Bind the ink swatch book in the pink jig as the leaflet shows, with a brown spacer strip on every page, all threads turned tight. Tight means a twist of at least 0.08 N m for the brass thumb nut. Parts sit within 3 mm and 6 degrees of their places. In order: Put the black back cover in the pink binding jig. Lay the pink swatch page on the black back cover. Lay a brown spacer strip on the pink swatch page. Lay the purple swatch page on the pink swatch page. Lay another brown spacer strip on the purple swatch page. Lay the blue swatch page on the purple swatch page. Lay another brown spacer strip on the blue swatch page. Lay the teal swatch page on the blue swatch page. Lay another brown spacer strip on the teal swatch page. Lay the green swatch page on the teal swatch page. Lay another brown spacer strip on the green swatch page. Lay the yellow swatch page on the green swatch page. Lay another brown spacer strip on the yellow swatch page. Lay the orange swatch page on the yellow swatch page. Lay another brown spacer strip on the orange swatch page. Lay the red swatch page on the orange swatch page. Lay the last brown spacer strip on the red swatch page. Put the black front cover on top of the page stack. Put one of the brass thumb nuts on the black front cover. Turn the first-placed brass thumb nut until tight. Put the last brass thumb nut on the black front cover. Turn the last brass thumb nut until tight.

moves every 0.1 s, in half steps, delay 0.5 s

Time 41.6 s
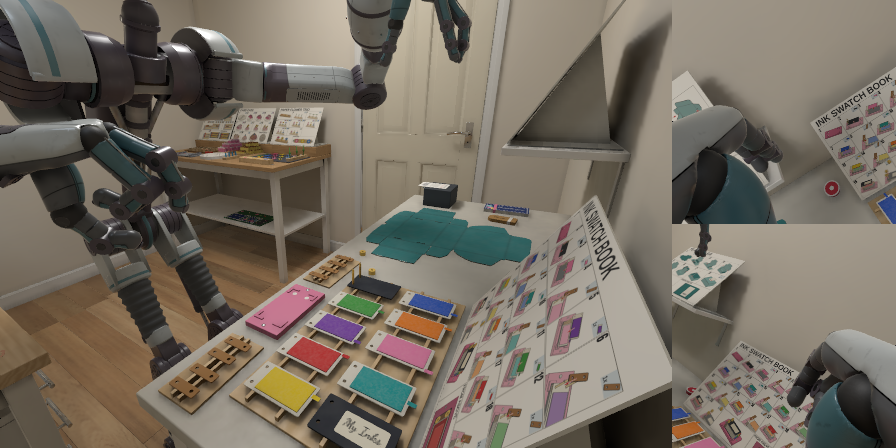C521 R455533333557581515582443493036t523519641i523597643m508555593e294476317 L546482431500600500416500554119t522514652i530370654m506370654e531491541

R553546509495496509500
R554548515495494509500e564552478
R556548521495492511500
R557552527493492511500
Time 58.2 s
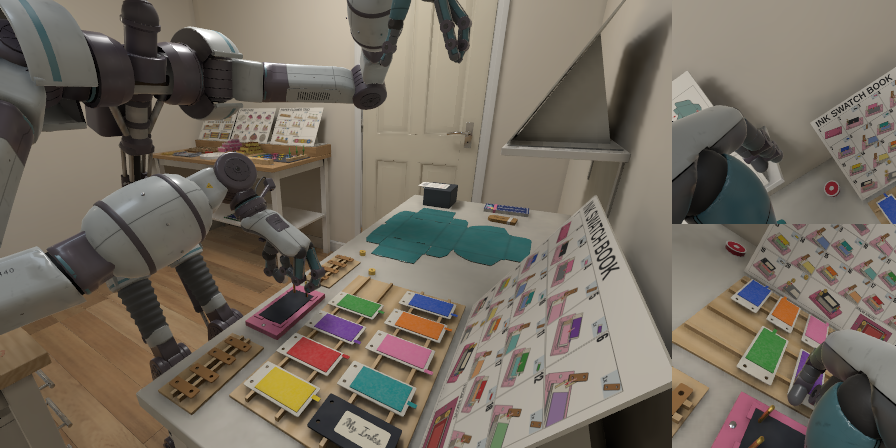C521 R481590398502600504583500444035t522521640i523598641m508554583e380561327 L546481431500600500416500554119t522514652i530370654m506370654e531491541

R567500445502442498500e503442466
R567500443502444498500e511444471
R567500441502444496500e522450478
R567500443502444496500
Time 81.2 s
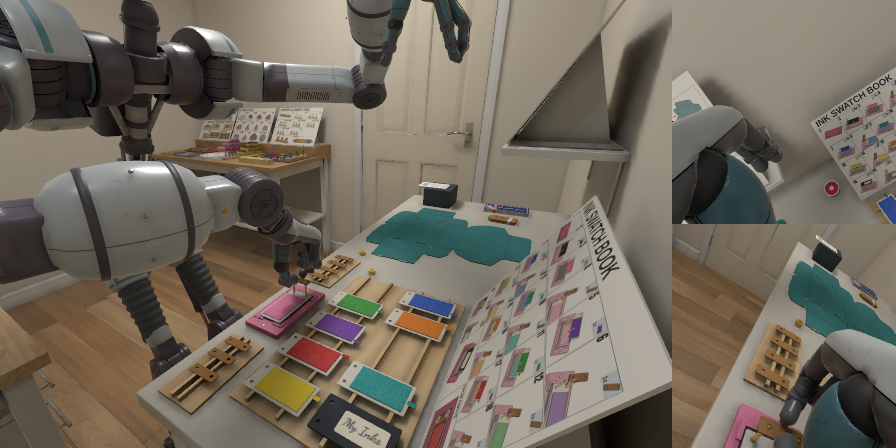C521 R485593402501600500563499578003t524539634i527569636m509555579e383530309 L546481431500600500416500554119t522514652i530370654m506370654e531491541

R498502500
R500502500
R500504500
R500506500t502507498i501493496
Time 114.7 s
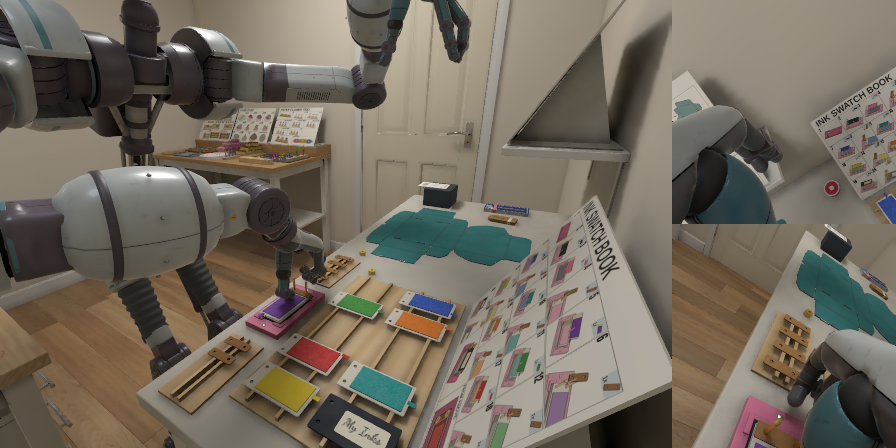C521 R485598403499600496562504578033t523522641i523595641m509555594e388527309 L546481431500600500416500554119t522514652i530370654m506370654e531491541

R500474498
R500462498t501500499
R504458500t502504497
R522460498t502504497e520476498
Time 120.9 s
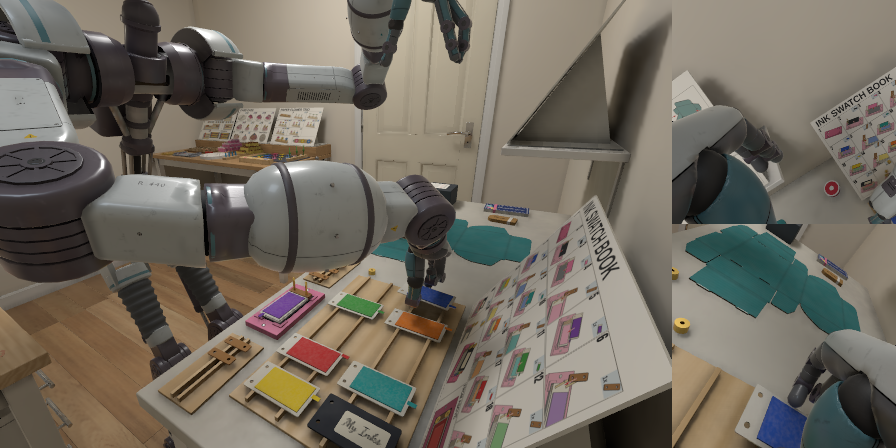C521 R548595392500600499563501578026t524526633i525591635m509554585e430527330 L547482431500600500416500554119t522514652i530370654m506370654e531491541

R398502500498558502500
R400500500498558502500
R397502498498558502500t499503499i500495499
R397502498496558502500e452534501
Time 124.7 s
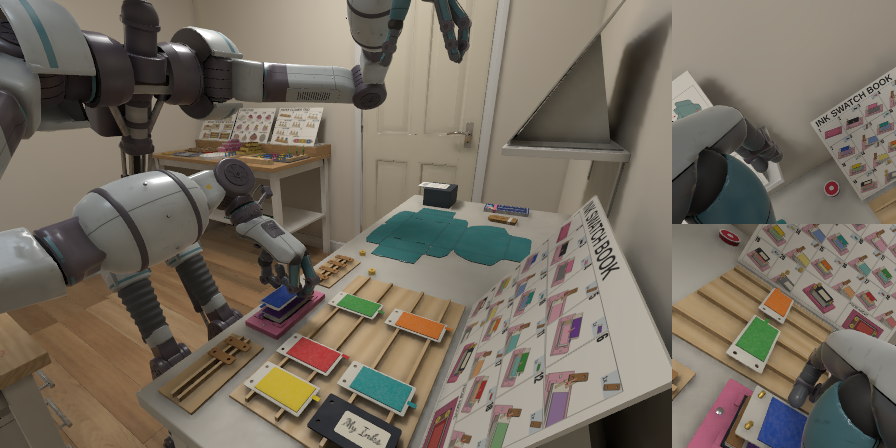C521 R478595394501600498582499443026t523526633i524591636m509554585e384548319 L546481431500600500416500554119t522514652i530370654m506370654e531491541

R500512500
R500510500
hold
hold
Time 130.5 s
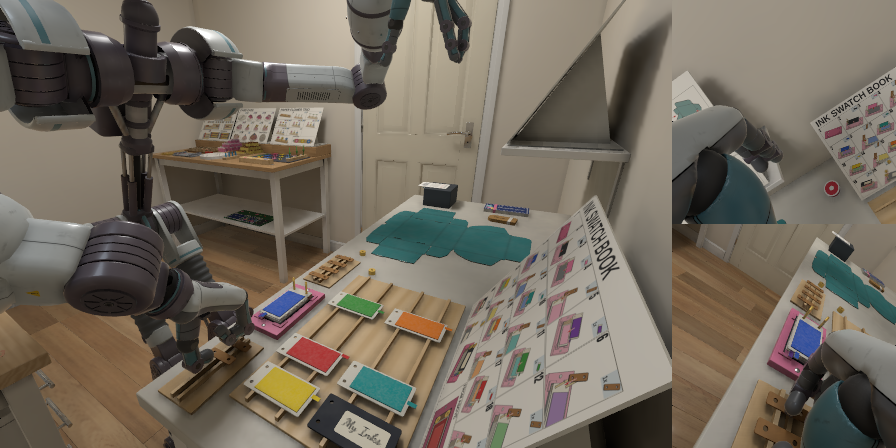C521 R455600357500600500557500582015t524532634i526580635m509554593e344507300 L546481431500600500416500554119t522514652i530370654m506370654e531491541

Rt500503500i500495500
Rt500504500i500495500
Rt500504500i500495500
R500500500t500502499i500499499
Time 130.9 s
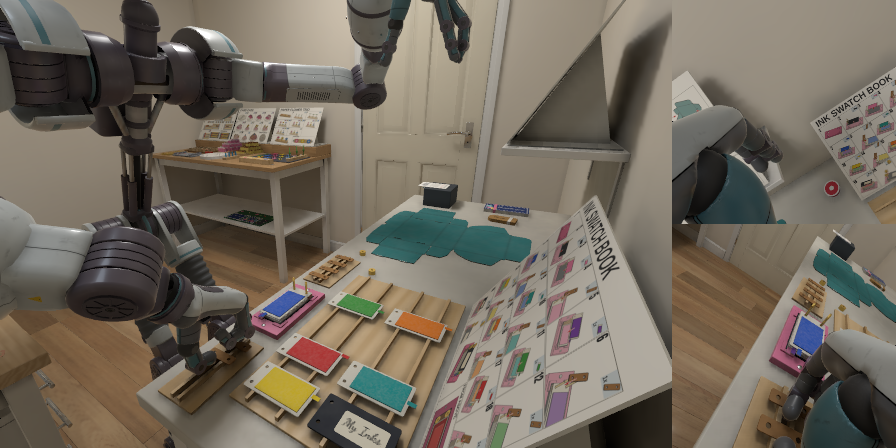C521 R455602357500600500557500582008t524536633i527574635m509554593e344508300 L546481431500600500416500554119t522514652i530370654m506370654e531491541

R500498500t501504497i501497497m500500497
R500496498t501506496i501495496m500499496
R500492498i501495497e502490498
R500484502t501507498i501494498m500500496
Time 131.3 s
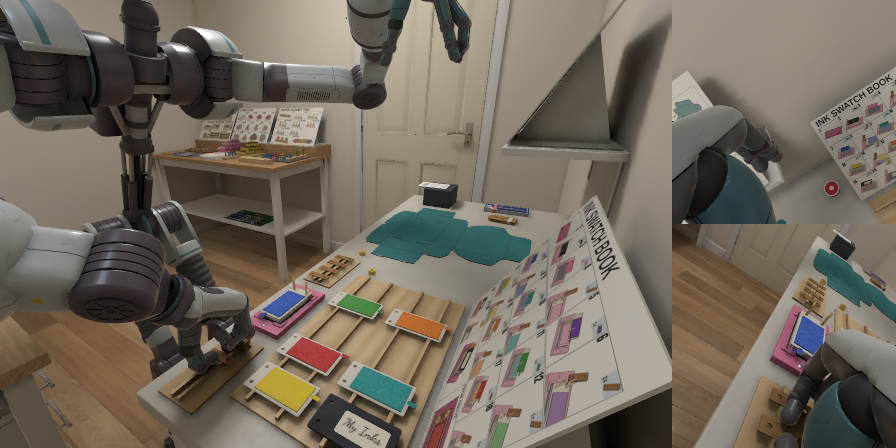C521 R455602358500600500557500582002t524539634i527570636m509554593e344508300 L546481431500600500416500554119t522514652i530370654m506370654e531491541

R503464506m500500496
R509446513500502500500m500500496
R528442535i501494497m500500496
R548448560500502500500
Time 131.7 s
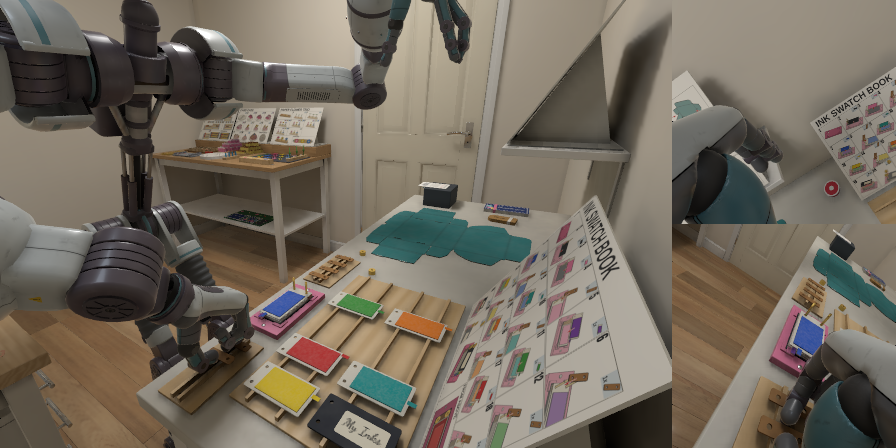C521 R455601357500600500557500582002t524539633i527570635m509554590e344508300 L546482431500600500416500554119t522514652i530370654m506370654e531491541

R562470578500502502500m500500496e586506496
R569488586500502502500e600512500
R571498589500502500500e607520506
R569500590500502498500m500501498e606524512
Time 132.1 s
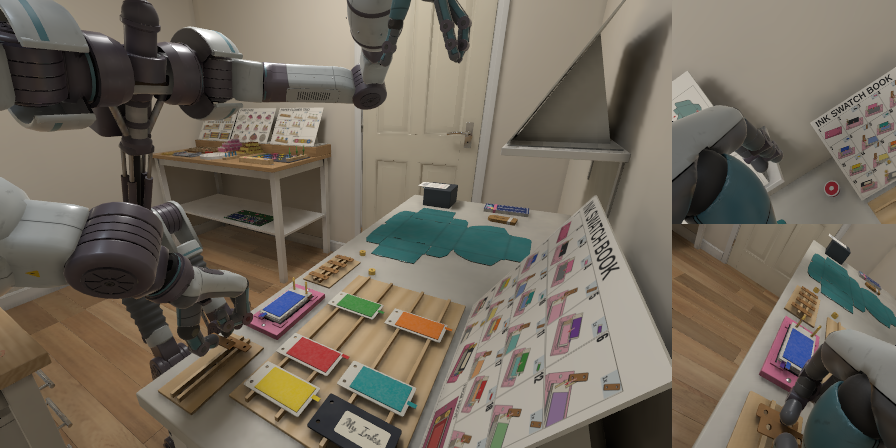C521 R457593359500600500558500581002t524539634i527569636m509553585e344505300 L546481431500600500416500554119t522514652i530370654m506370654e531491541

R565500584500502498500e600524516
R562498576500502498500e592520519
R551502567500502498500m500502499e578518520
R542504556500502498500e564516520
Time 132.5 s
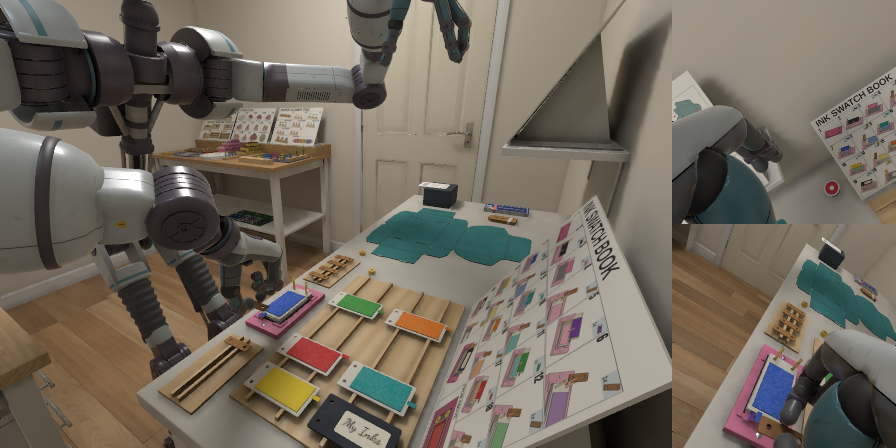C521 R470587376499600500559500581002t524539634i527569636m509554581e360506299 L547481431500600500416500554119t522514652i530370654m506370654e531491541

R532506539
R521512526
R509508513
R505504506
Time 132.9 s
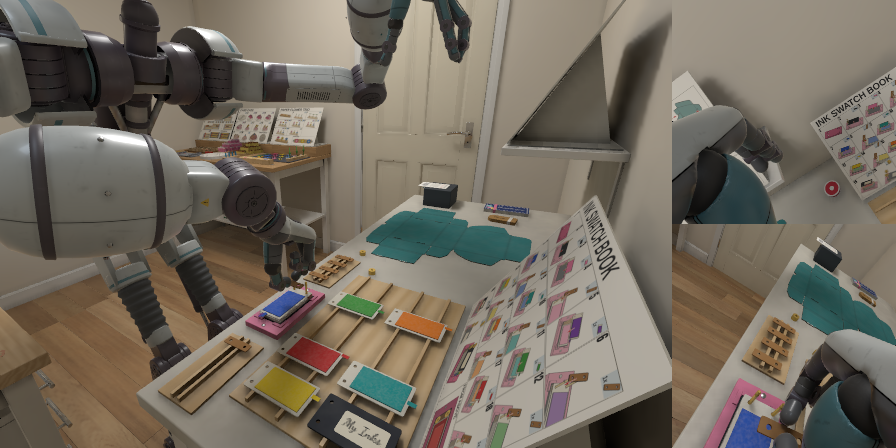C521 R484588393499600500560501580002t524539634i527569636m509555579e381510302 L546481431500600500416500554119t522514652i530370654m506370654e531491541

R502502502500502500500
R500502502
hold
hold
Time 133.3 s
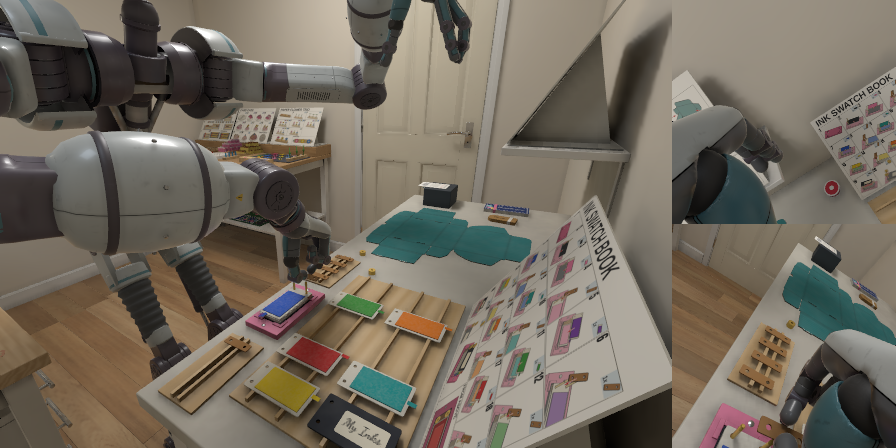C521 R490589401500600500561501579003t524539634i527569636m509556578e392513305 L547482431500600500416500554119t522514652i530370654m506370654e531491541

R484502504
R469504507498500498500
R471506507
R482506504
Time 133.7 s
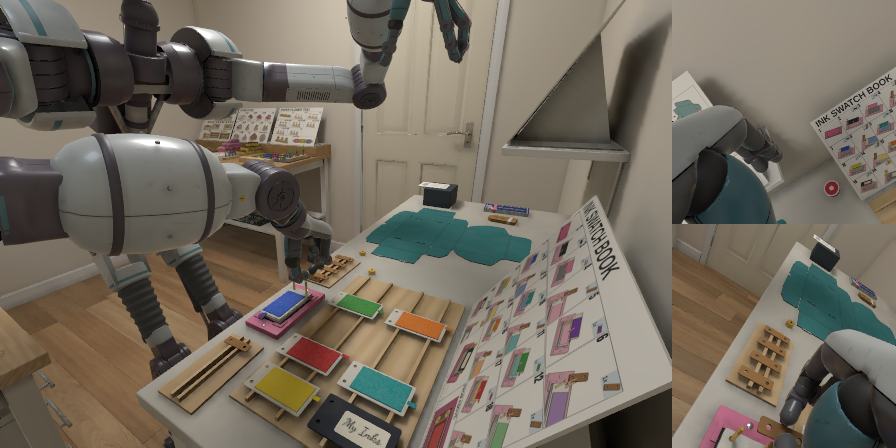C521 R490590401500600500561501579003t524539634i527569636m509556578e393514306 L546481431500600500416500554119t522514652i530370654m506370654e531491541

R494508503
R498508500
R500508500
R500506500
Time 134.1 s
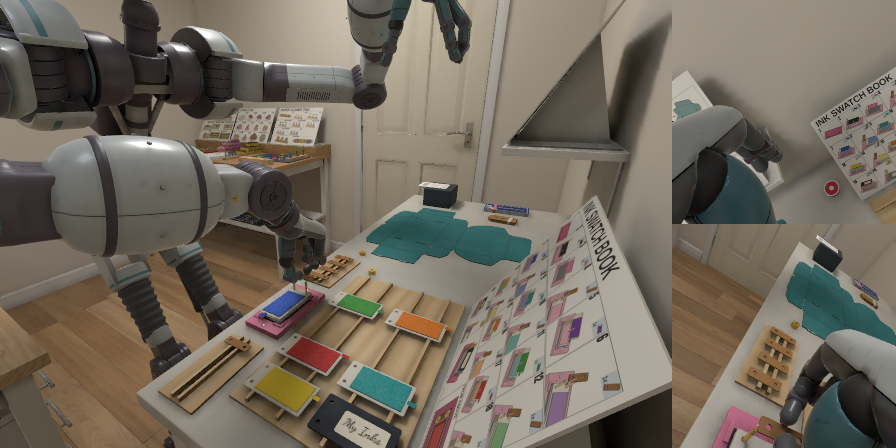C521 R486590402500600499561501579003t524539634i527569636m509556578e391515305 L547482431500600500416500554119t522514652i530370654m506370654e531491541

R500504500
hold
hold
hold
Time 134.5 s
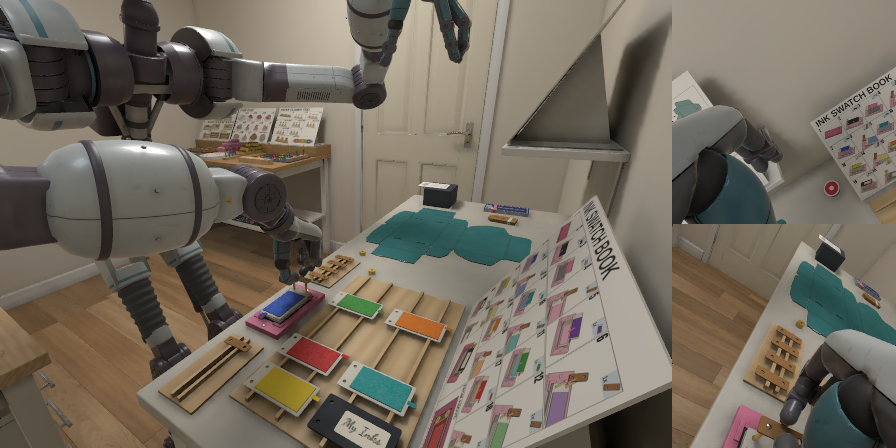C521 R485592402500600499562501579003t524539634i527569636m509556578e390516305 L547482431500600500416500554119t522514652i530370654m506370654e531491541

R500502500498502502500
R500504500
R500504502
hold
R500502502
hold
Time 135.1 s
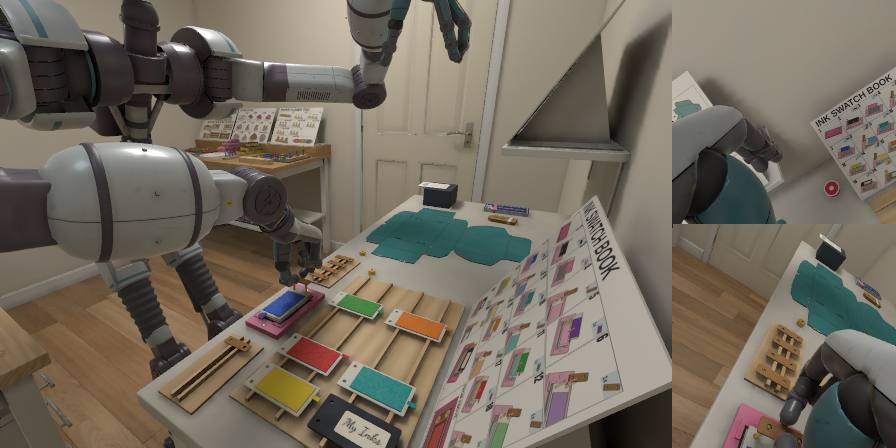C521 R485592402500600499561501579003t524539634i527569636m509556578e390516305 L546481431500600500416500554119t522514652i530370654m506370654e531491541

R500502500
R500502498
R500506498
R500506500
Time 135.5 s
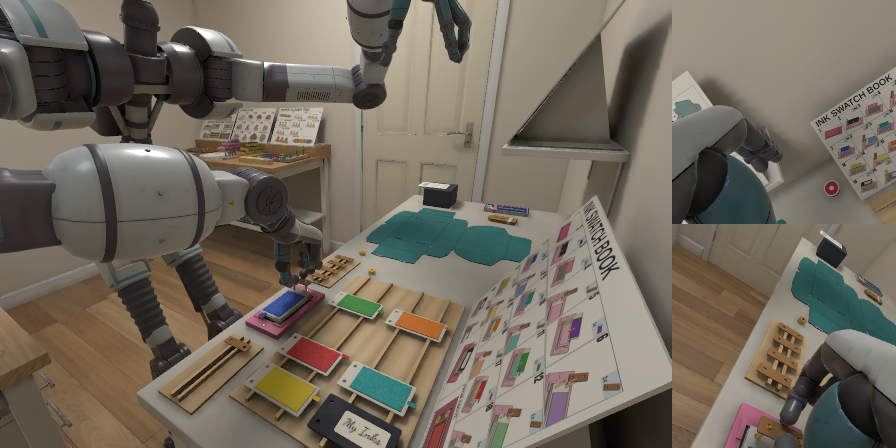C521 R485593403500600498562502578003t524539634i527569636m509556578e390516306 L546481431500600500416500554119t522514652i530370654m506370654e531491541

R500504500
hold
hold
hold
R500506500
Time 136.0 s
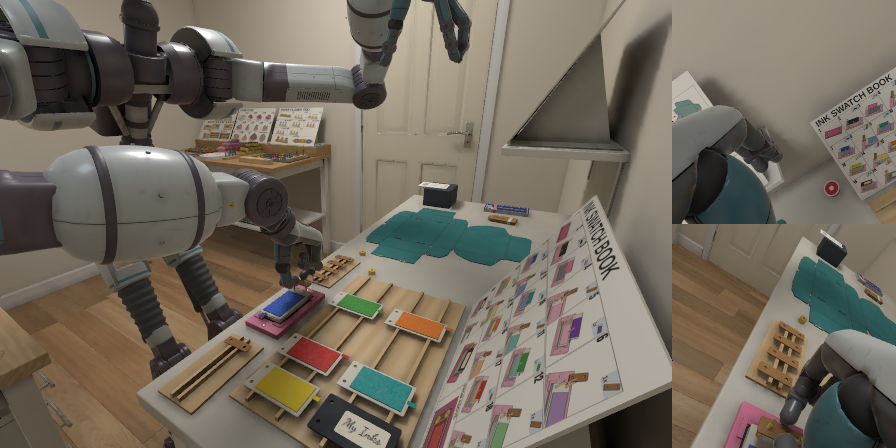C521 R485594402499600498562502578003t524539634i527569636m509556578e390517306 L546481431500600500416500554119t522514652i530370654m506370654e531491541

R500512500
R500514500
R500512498
R500512500e500500498
R500512500
R502508500
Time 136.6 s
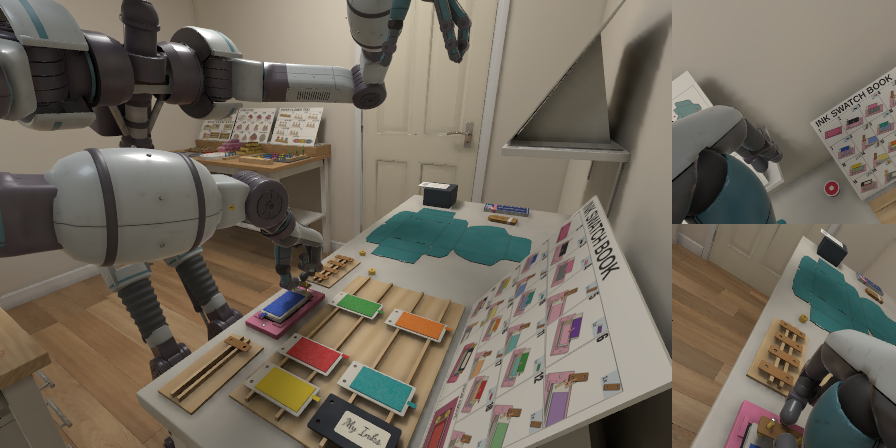C521 R485595402499600498562502578003t524539634i527569636m509556578e390517306 L546481431500600500416500554119t522514652i530370654m506370654e531491541

R500502500502500500500
hold
R500500500
Rt502505498i501495498
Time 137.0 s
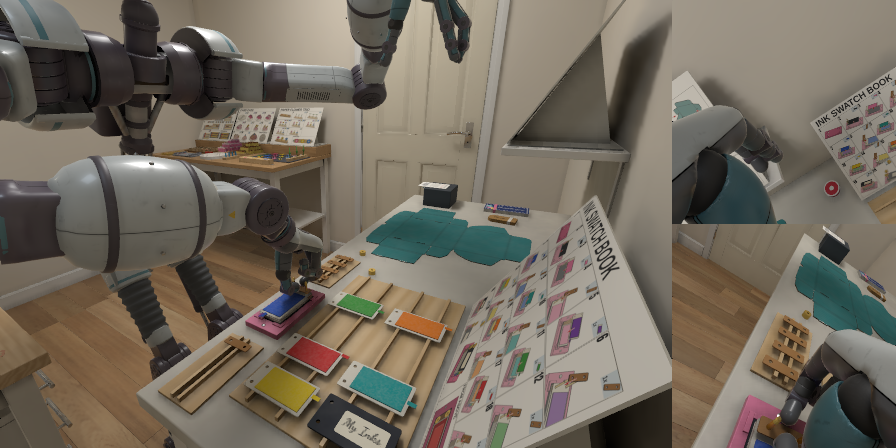C521 R485598402499600498562502578003t524539634i527569636m509556578e390518306 L546482431500600500416500554119t522514652i530370654m506370654e531491541

Rt500502499i500498499
R500498500t500499500i500501500
hold
Rt500499500i500502500
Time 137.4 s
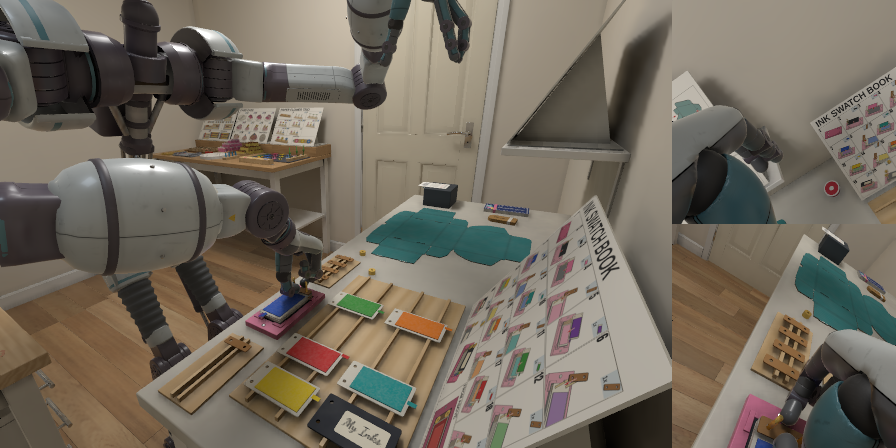C521 R485599402500600499562501578003t524539634i527569636m509556578e390519306 L546481431500600500416500554119t522514652i530370654m506370654e531491541

Rt500497500i499505500m500499504
Rt500495499i499509499m500498509
Rt501492500i499511499m500498509
Rt501491500i499511499m500499509
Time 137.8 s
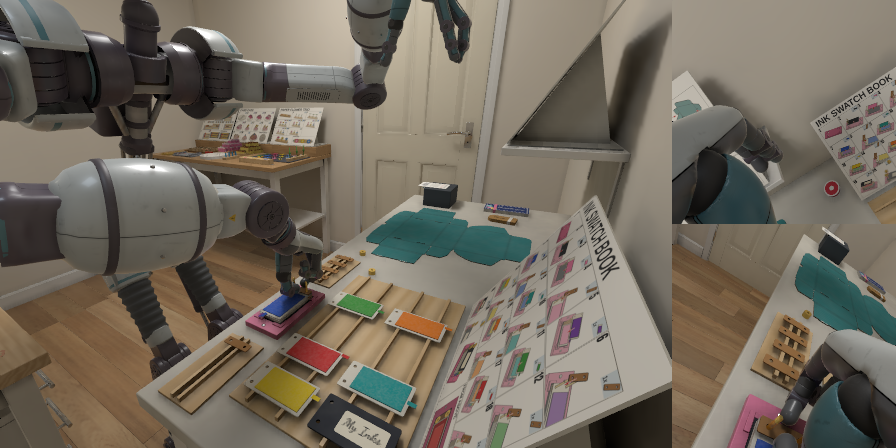C521 R485598402500600499562501578004t524539634i527570636m509556578e390519306 L547482431500600500416500554119t522514652i530370654m506370654e531491541

Rt500491500i498511500m500500506
Rt499490505i499511500
Rt497490510i498510506m500501502
Rt497493508m500501502
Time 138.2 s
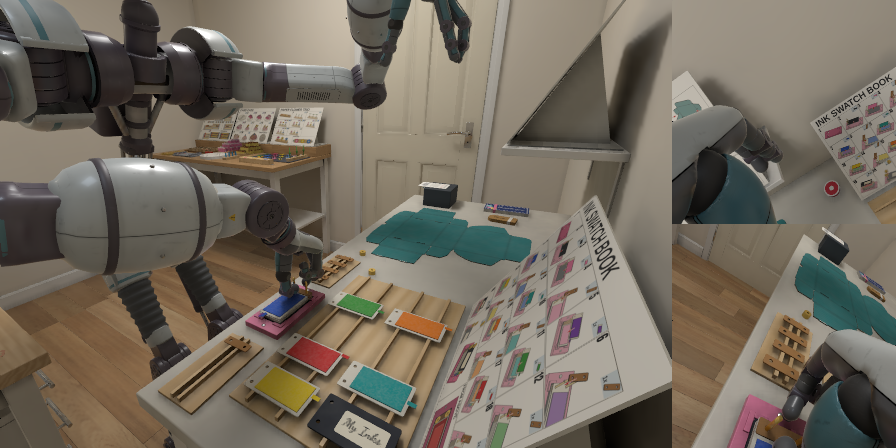C521 R485598402500600499562501578010t524535633i526577635m509554585e390519306 L546481431500600500416500554119t522514652i530370654m506370654e531491541

Rt500496504
R500508498500500500500t500495502
hold
Rt499495502m500499500
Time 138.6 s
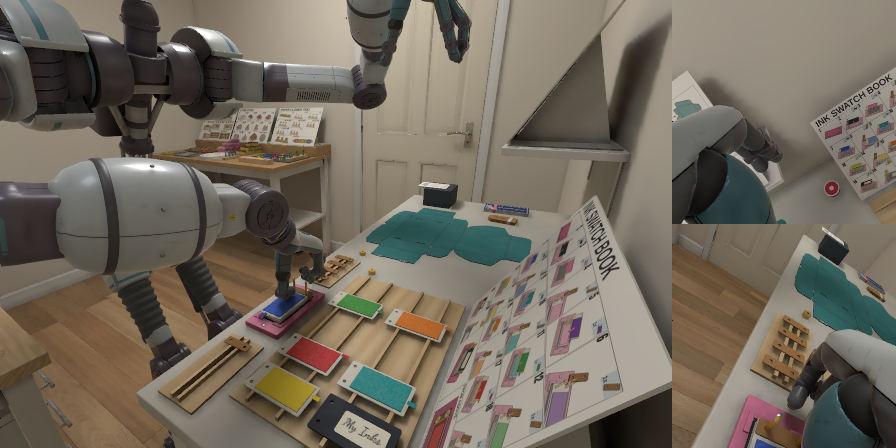C521 R485598402500600499562501578029t524523636i525591635m509554592e390518306 L546481431500600500416500554119t522514652i530370654m506370654e531491541

R498506498t497494503
R498502498t498494502
R500492496t499493502
R500480496t500493501
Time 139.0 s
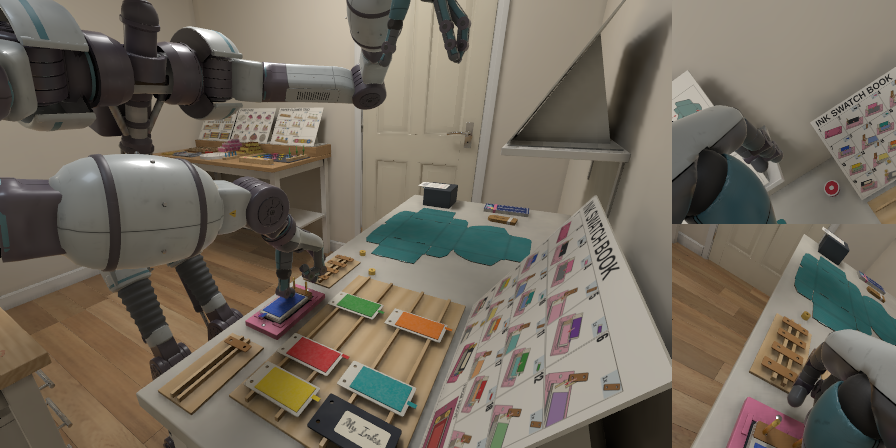C521 R485597403500600498562502578033t522522640i523596641m509555593e391518306 L546482431500600500416500554119t522514652i530370654m506370654e531491541

R500466500t502498500
R502460498t503503497
R509464485t502505497
R519470466500498500500t501504497
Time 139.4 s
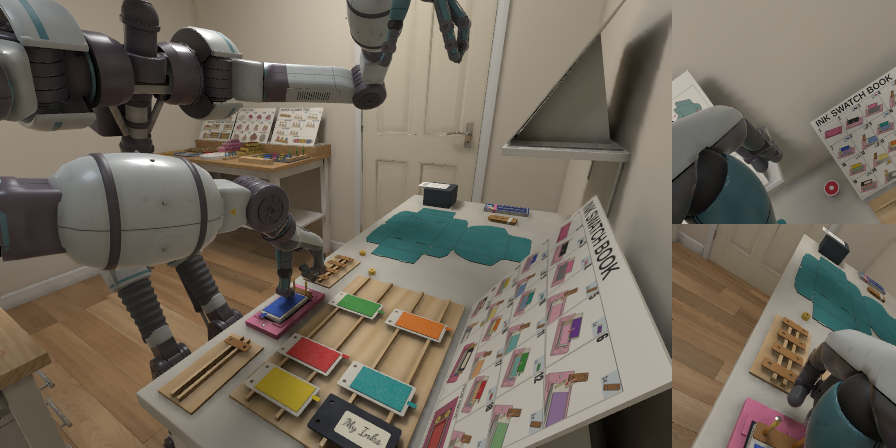C521 R485597403499600498562502578035t520519642i523595641m509554593e391518306 L546482431500600500416500554119t522514652i530370654m506370654e531491541

R533480443e495472492
R543490423502496500500e495476492
R548496413502496500500e493486495
R549502411500496500500e498496498
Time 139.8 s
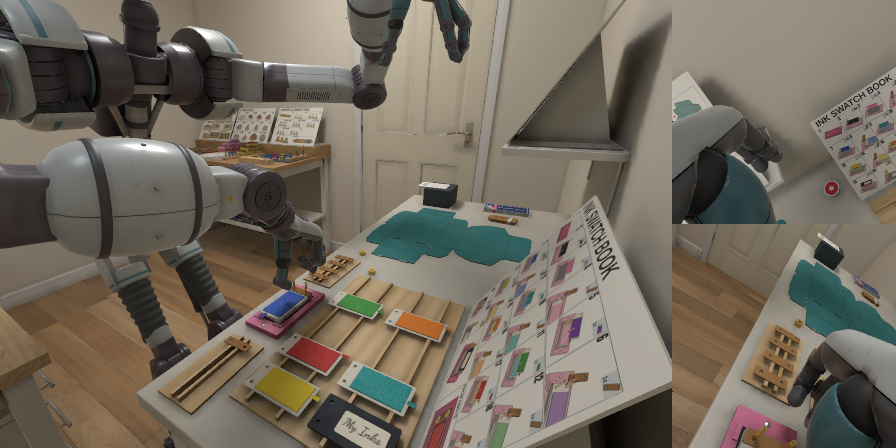C521 R485590402500600498562501578037t523517641i523595641m509554593e390515305 L546481431500600500416500554119t522514652i530370654m506370654e531491541

R551500409500496500500e504496502
R549502411e508500503
R549500409500496500500e512502503
R549502409e517504504
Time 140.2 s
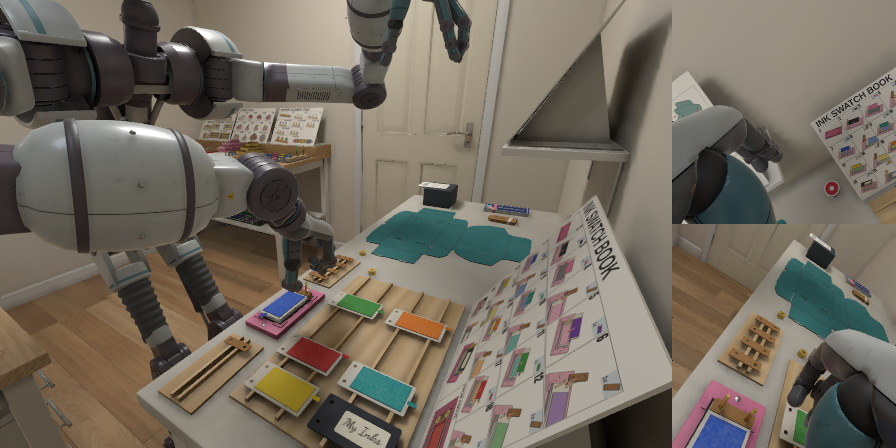C521 R492586389500600499560501580034t523520639i523595641m509554593e389510304 L546482431500600500416500554119t522514652i530370654m506370654e531491541

R549500411500496500500e521506506
R548500415e525504510
R543508423498498500500e527508511
R538518432498498500500e527510511
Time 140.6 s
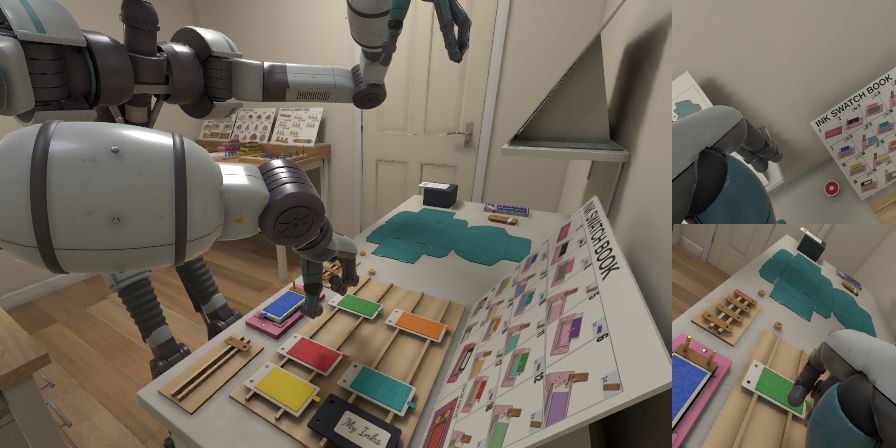C521 R502586370500600500558500581034t523520639i523595641m509554593e389510304 L546481431500600500416500554119t522514652i530370654m506370654e531491541

R527532451
R519536466498498498500
R510534483
R503528494
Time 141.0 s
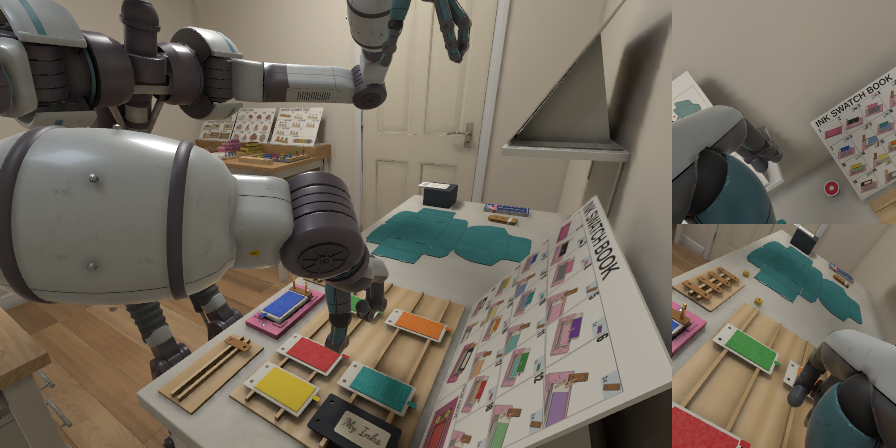C521 R512586351500600500556500583034t523520639i523595641m509554593e393511305 L546481431500600500416500554119t522514652i530370654m506370654e531491541

R500516498
hold
R500500500
hold
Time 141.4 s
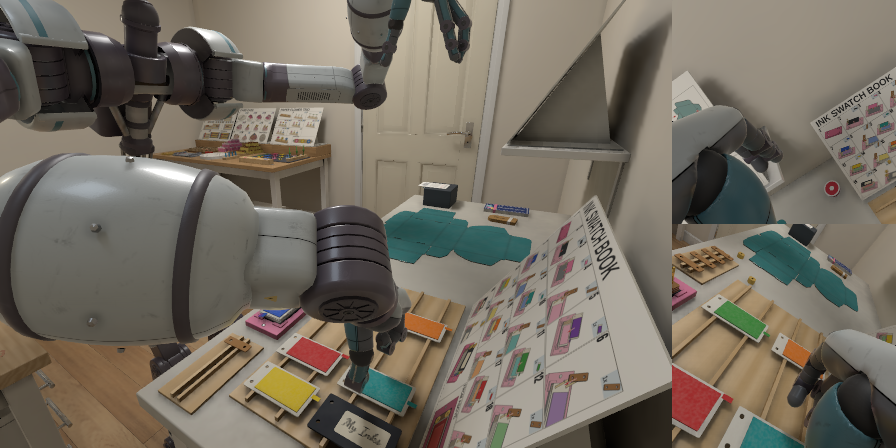C521 R518592341500600500554500584034t523520639i523595641m509554593e398514307 L547482431500600500416500554119t522514652i530370654m506370654e531491541

R500504500
R498518500500498500500
R494534499
R494536499e503512506
R498524500e504506504
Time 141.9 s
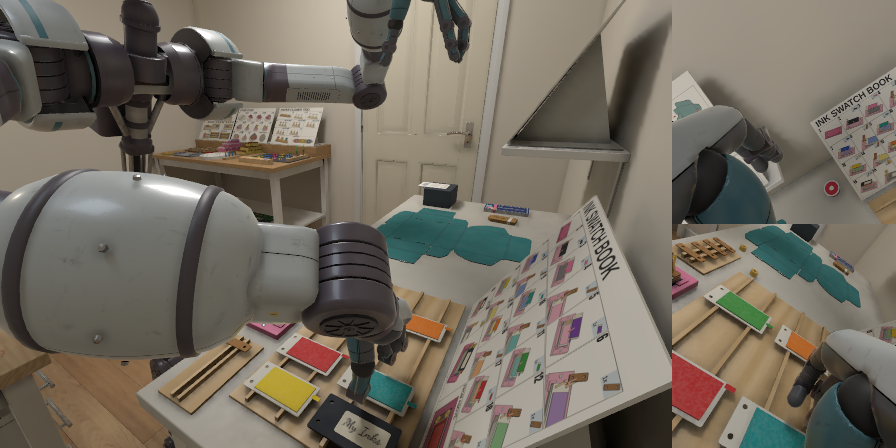C521 R518595341500600500554500584034t523520639i523595641m509554593e399516308 L546481431500600500416500554119t522514652i530370654m506370654e531491541

R500512500500500500500
R498514500
hold
R500510498502500500500
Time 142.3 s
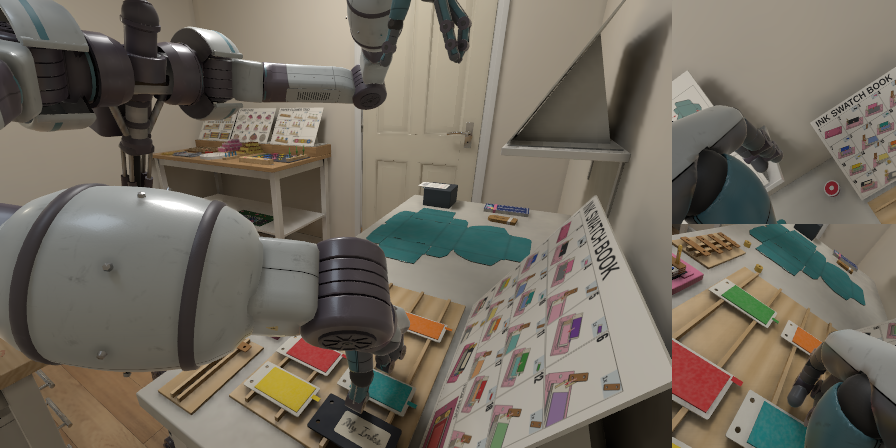C521 R517600341500600500554500584034t523520639i523595641m509554593e399518309 L546482431500600500416500554119t522514652i530370654m506370654e531491541

hold
Rt501497501
Rt501499499i500499498
Rt501503495i501496494
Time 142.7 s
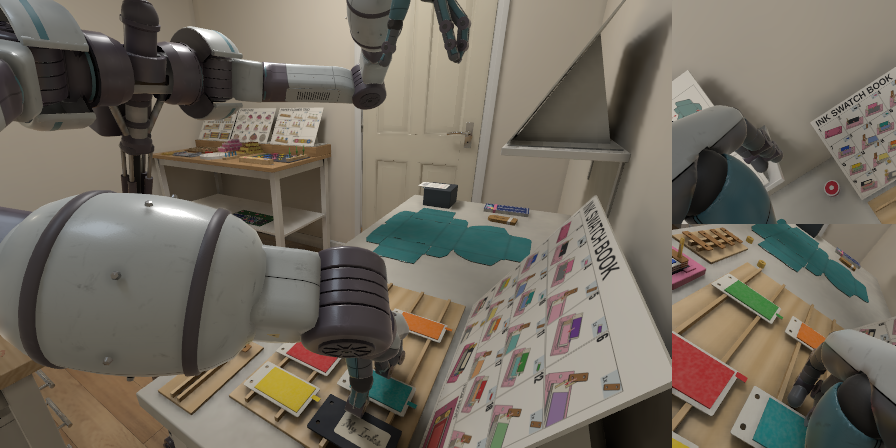C521 R517601341500600499554501584033t523522638i523595641m509554593e399519309 L546481432500600500416500554119t522514652i530370654m506370654e531491541

R498508498i501496495
Rt501504497i501496497
Rt500498502i500500501
Rt500500503i500498500m500500498
Rt500501502m500500496
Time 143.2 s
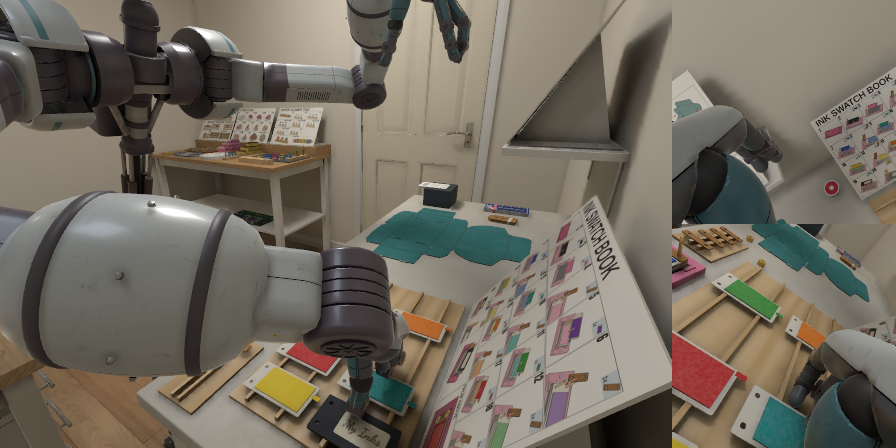C521 R517602341499600499554501584032t523522637i524595640m509554593e400519310 L546482431500600500416500554119t522514652i530370654m506370654e531491541

Rt500502500i501497498
Rm500500496
R500504500i500498499m500500496
R500502500t500503498i500497499m500500496
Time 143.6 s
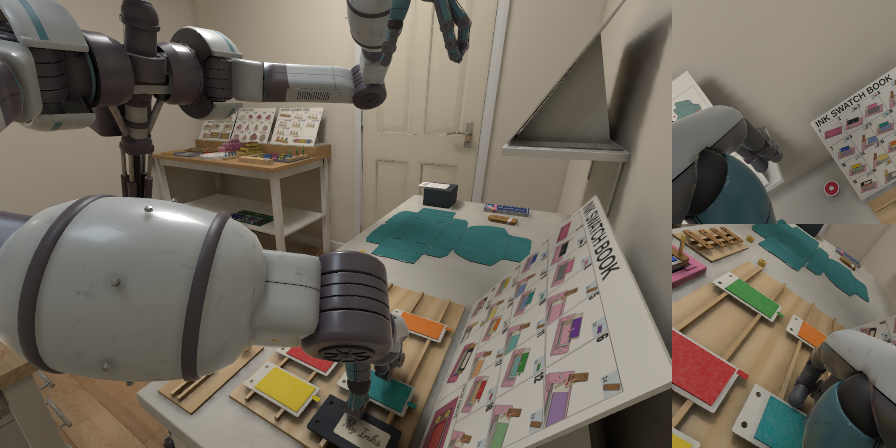C521 R517602341500600499554501584028t524525634i524592636m509554593e399519309 L546481431500600500416500554119t522514652i530370654m506370654e531491541

R500500500
R500498500
R500496500t501504498i501496499m500501499
R500494500
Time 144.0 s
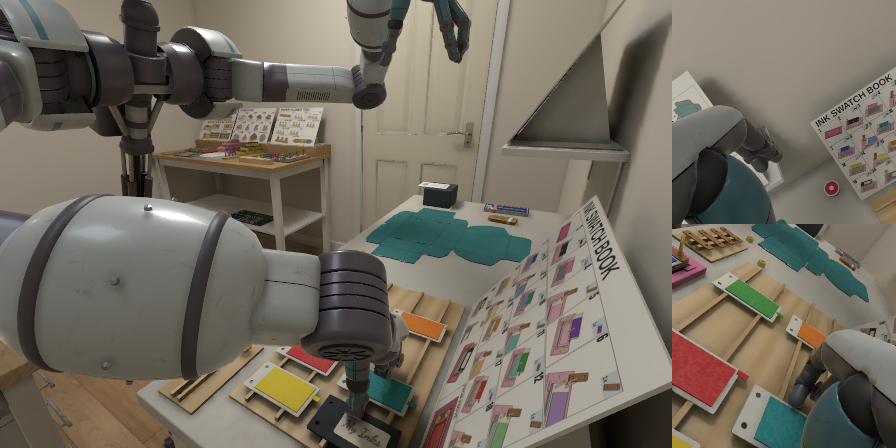C521 R517602341499600499554501584028t524525635i525591635m509554588e399519309 L546481431500600500416500554119t522514652i530370654m506370654e531491541

hold
hold
R500500500
hold
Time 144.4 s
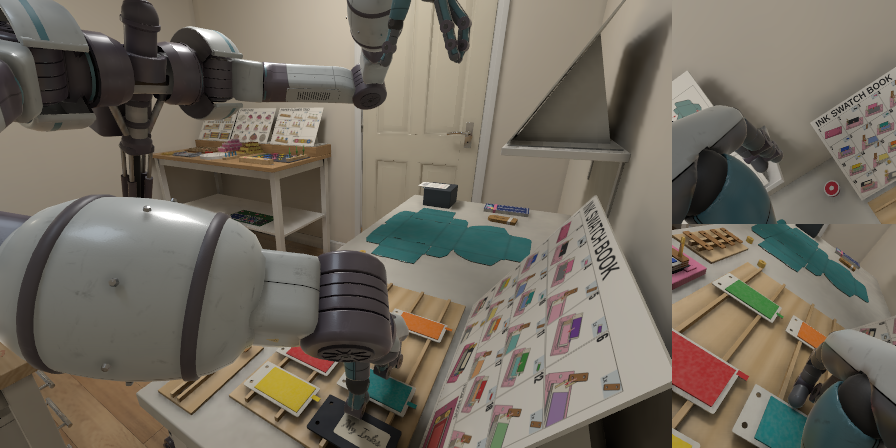C521 R517602341500600500554500584027t524525634i525591635m509554585e399519309 L547481431500600500416500554119t522514652i530370654m506370654e531491541

hold
R500492500
R500484500500502500500
R496466504500516500500
R489452511500532500500
R474448527498544500500e447450469
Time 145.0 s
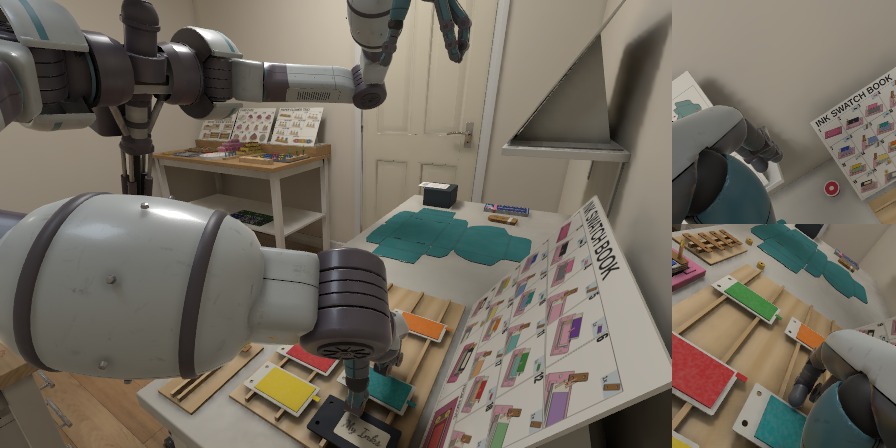C521 R517601341500600500554500584027t525526633i525591635m509555584e399519309 L546481431500600500416500554119t522514652i530370654m506370654e531491541

R462454542498548500500
R453470553498550500500
R451486557500548500500e442490486
R450496561500546500500e445526493
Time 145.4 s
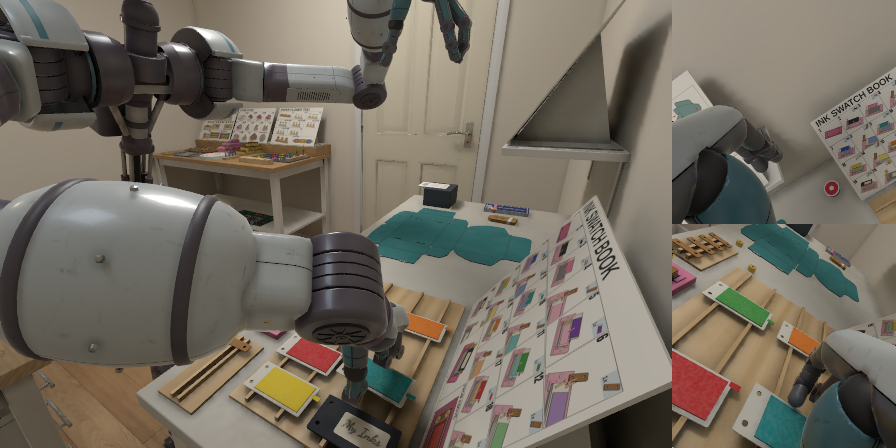C521 R517596341500600500560500580027t525526633i525591635m509555584e397517308 L547482431500600500416500554119t522514652i530370654m506370654e531491541

R450500561500548500500e446552501
R448502561500552500500e453562509
R448498563498554498500e467556511
R442500566498556500500e483550514
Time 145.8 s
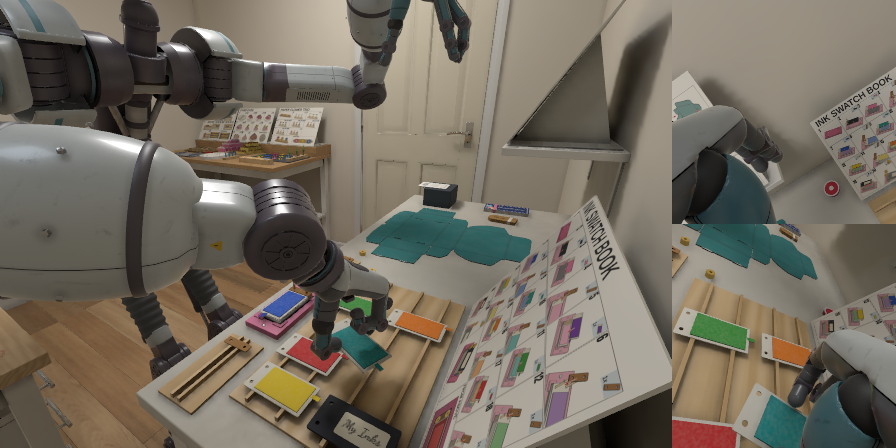C521 R509588350499600498584502554027t525526633i525591635m509555584e386507302 L546481431500600500416500554119t522514652i530370654m506370654e531491541

R442502568498556500500e500552518
R446500568496556500500e514552521
R446504566496554500500e531556525
R450500561496552500500e539558530
